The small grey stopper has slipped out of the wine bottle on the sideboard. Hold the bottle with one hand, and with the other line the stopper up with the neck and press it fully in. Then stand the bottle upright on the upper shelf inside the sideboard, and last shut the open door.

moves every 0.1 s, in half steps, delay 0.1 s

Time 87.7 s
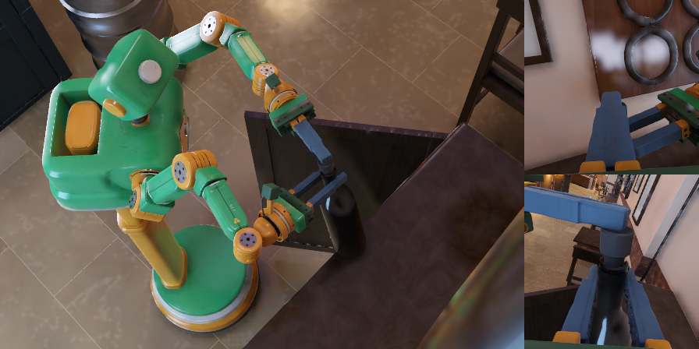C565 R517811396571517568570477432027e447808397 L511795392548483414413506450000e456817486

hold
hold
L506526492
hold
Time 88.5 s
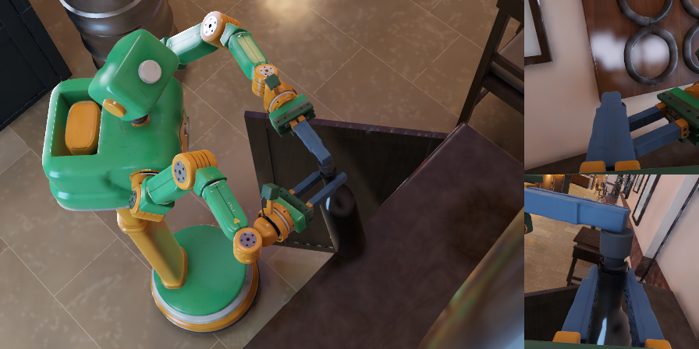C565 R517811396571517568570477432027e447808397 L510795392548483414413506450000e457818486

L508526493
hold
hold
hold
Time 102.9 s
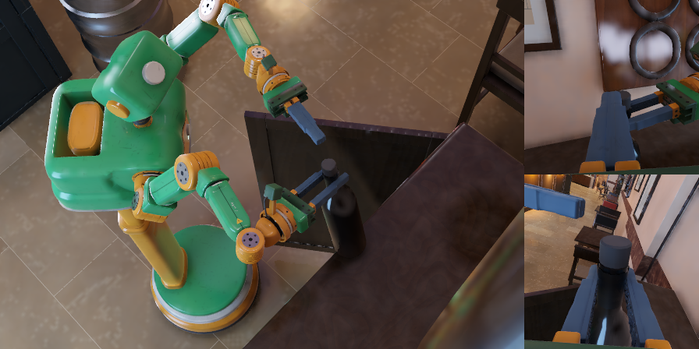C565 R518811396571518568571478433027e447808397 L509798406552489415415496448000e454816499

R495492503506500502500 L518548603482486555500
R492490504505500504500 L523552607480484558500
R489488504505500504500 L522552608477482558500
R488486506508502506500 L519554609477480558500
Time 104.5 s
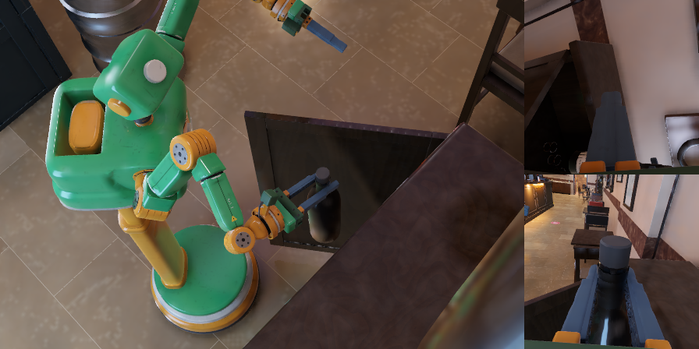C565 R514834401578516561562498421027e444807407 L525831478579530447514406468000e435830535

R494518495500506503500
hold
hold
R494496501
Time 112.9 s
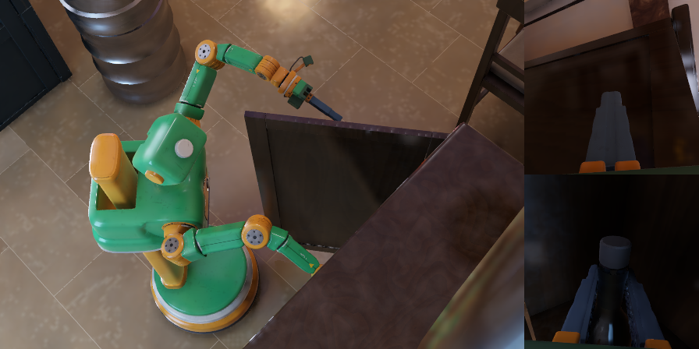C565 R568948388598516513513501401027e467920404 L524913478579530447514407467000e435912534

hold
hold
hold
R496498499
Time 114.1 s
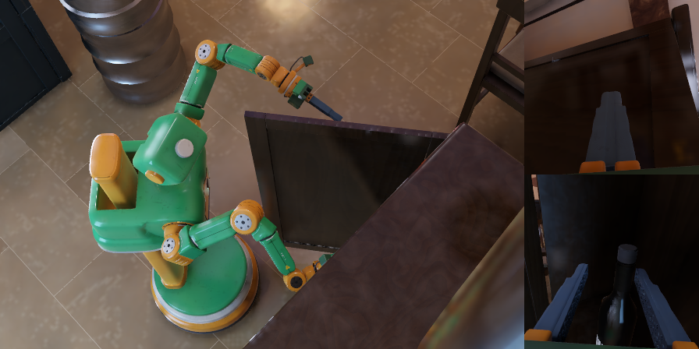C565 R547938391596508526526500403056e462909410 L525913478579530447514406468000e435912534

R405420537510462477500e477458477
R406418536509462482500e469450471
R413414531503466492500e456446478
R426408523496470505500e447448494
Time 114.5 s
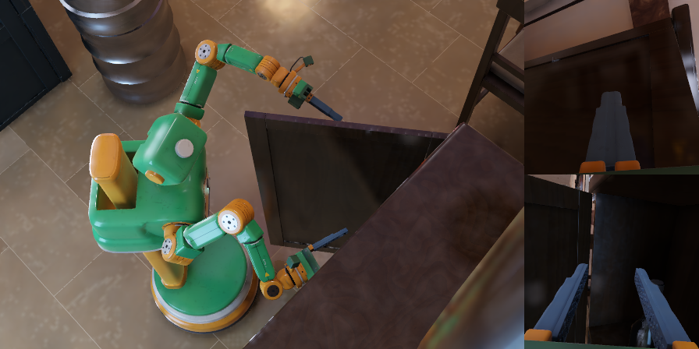C565 R527921398587492549549500413056e456899407 L525913478579530447514407467000e435911534

R441404517487474520500e444454507
R451398510478480531500e445460505
R458398502473490535500
R461398495474498533500
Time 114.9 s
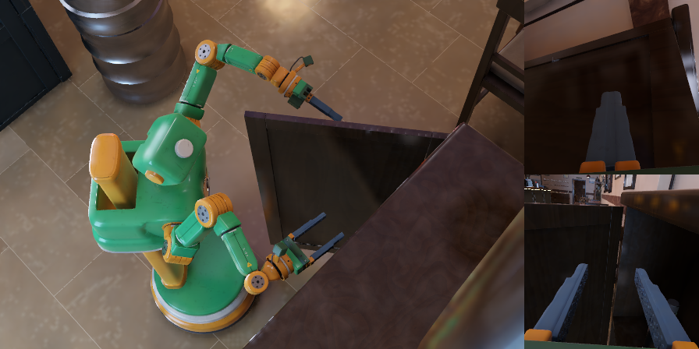C565 R516900401577513562562500422056e444889407 L525913478579530447514407467000e435912534

R468406493479508527500
R478414493485516519500
R488436496493518509500
R495458496498516503500
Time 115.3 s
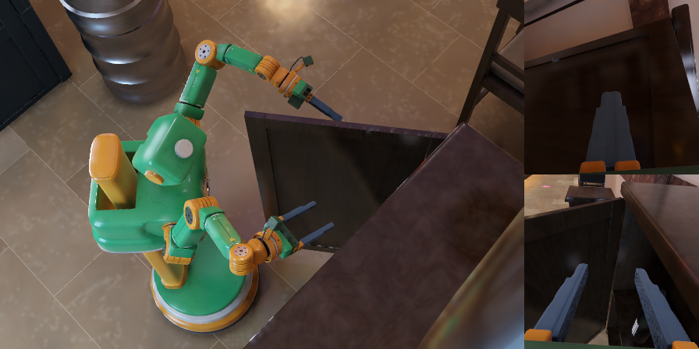C565 R510881401576536553557500418056e437885404 L525913478579530447514406468000e435912534

R498480496
R500492497
hold
hold
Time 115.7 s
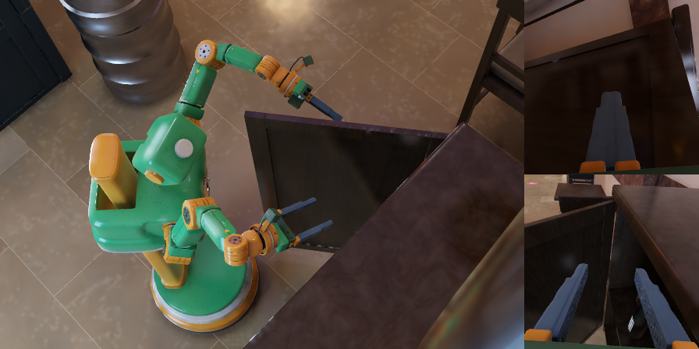C565 R510877401579537549553500415056e436884404 L525913478579530447514407467000e435912534

hold
hold
hold
R498502499
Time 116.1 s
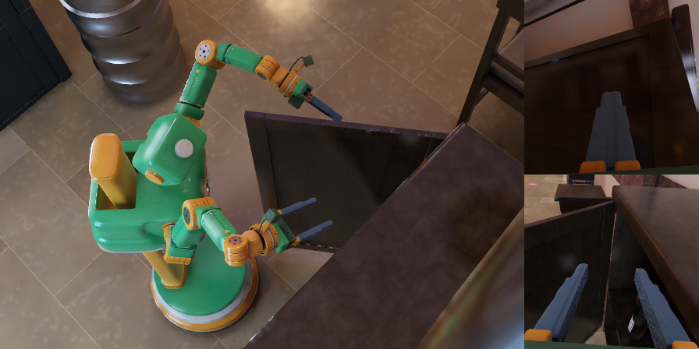C565 R510877401579536549553500415056e436884404 L525913478579530447514407467000e435912534

hold
hold
hold
L498500493
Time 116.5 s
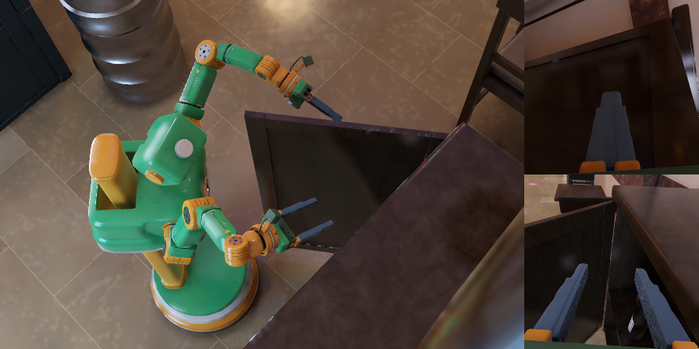C565 R510878400579536549553500415056e436884404 L525913478579530447514407467000e435912534

L495498486
L492498471497500500500
L492498455
L492498435
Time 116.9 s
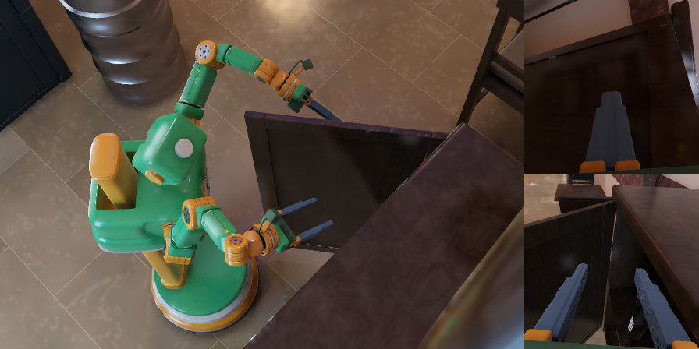C565 R510878401579536549553500415056e436884404 L524913474579530447515406469000e435910534

L496498421
L500498409498502499500e524454450
L508498392
L520500386500502497500
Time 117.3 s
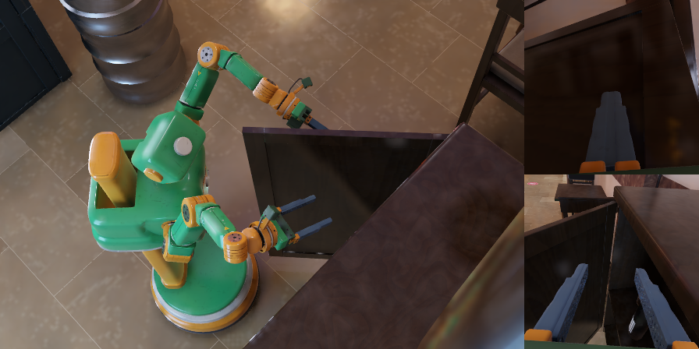C565 R510877402579537549553499415056e436884404 L524912458579530447514406469000e439903526

L529500388
L535500400498502499500
L540498410e546498412
R495498503 L545496416498502499500e545510411
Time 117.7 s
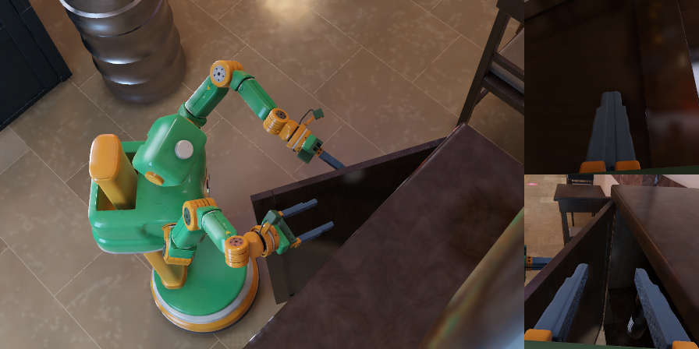C565 R511878400579536549553500415056e436884404 L531913434578530446514406469000e449897509

L552496421e545526411
L553496432
L553498445
L546500460
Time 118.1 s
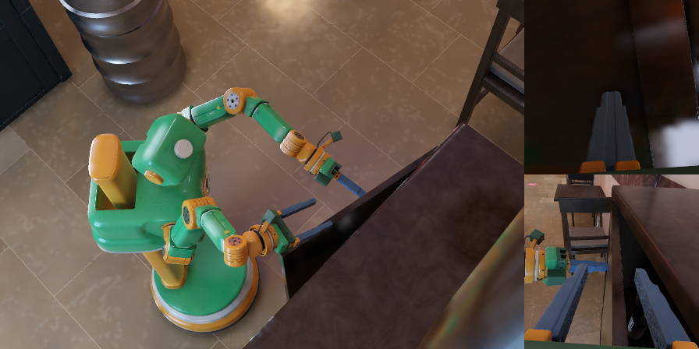C565 R510878400579536549553500415056e436884404 L541913418578529445513406469000e458901490

L534500473
L522498484
L512500494498502499500
L504502501
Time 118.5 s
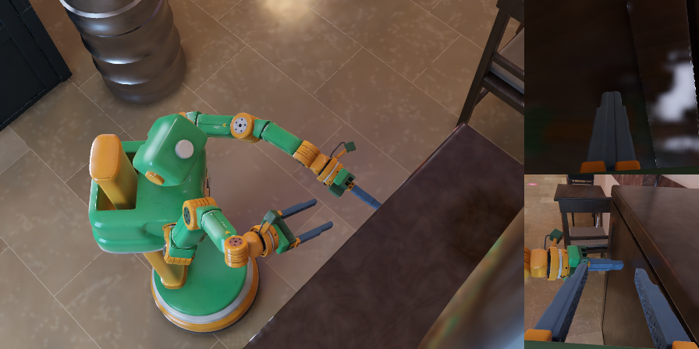C565 R510878400579536549553500415056e436884404 L548912411578529444512406469000e461910474

hold
hold
hold
L496500502
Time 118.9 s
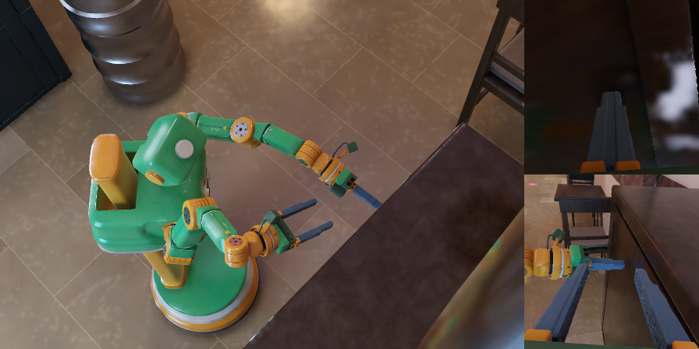C565 R510878400579536549553500415056e436884404 L549913411578528444512406469000e461912472

hold
L493498505500498500540
L487496513498498499540
L476496524500500497540
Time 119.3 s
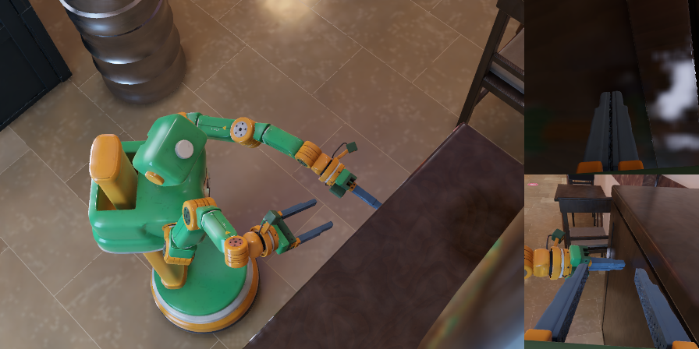C565 R510878400579536549553500415056e436884404 L549912411578528444512406469012e461912472

L463500537500500500540
L453500544500500500539
L450500545
L456502537
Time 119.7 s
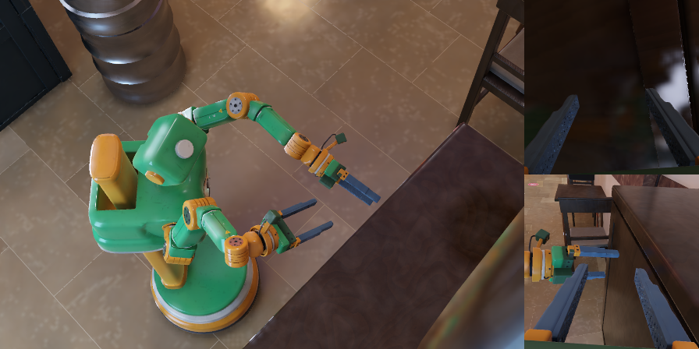C565 R510878400579536549553500415056e436884404 L541912419579527445511405470080e459903487

L469502527
L482502514
hold
R499500502
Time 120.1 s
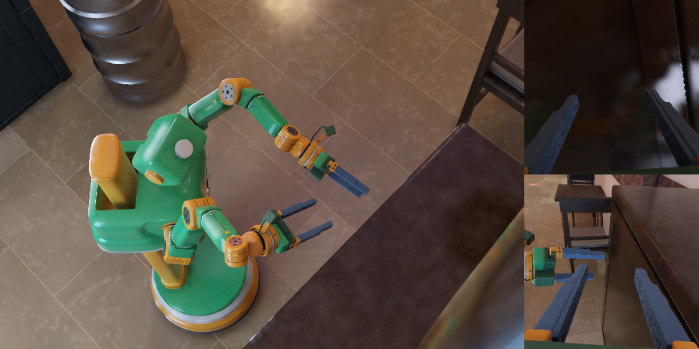C565 R510878400579536549553500415056e436884404 L536913424578528444512406469080e455898495

hold
hold
hold
hold
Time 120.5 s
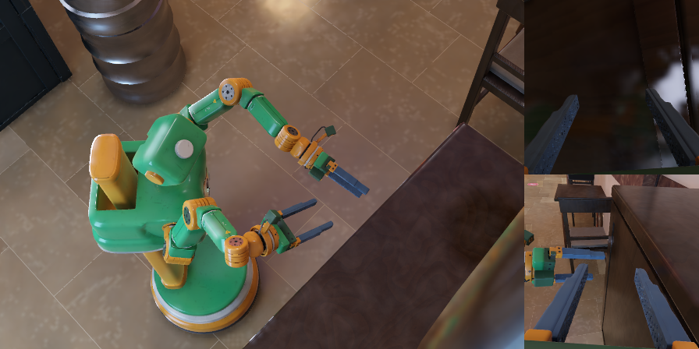C565 R510878400579536549553500415056e436884404 L536913424578528444512406469080e455898496

L499498504
hold
hold
hold
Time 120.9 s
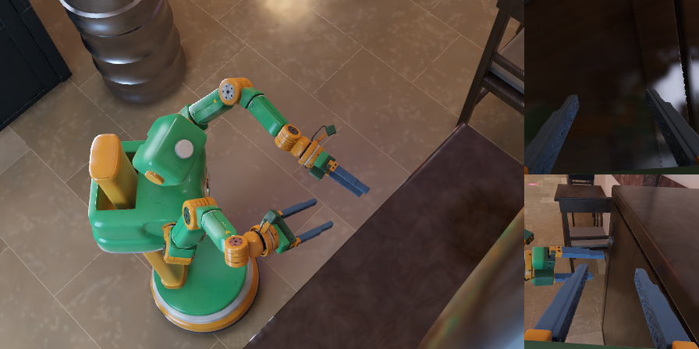C565 R510878400579536549553500415056e436884404 L537912424578528444512406469080e455898496

hold
hold
hold
hold
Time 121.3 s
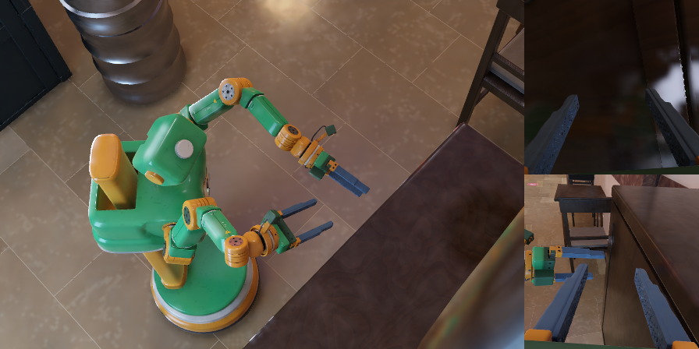C565 R510878400579536549553500415056e436884404 L537912424578528444512406469080e455898496

hold
hold
hold
hold
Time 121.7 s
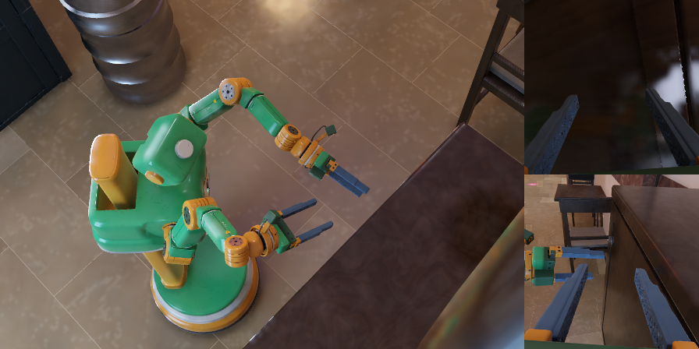C565 R510878400579536549553500415056e436884404 L537912424578528444512406469080e455898496

hold
hold
hold
hold
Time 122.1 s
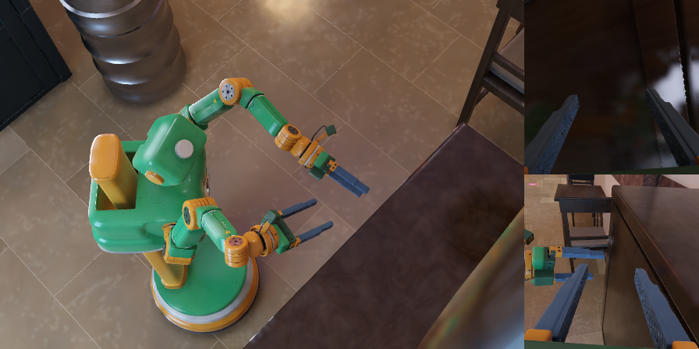C565 R510878400579536549553500415056e436884404 L537912424578528444512406469080e455898496

done
